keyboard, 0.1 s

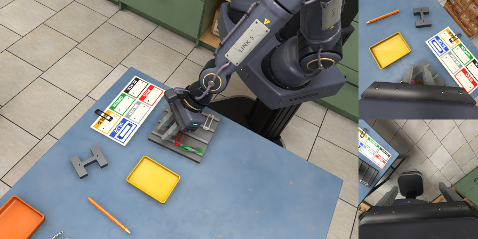R -13 524 901, 0 100 0, -32 0 95, 110. L 43 747 468, -47 86 -18, -37 0 93, 23. Camera 811, 9 82 56, 99 -11 0

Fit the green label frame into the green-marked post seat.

L> d8 s2 e3
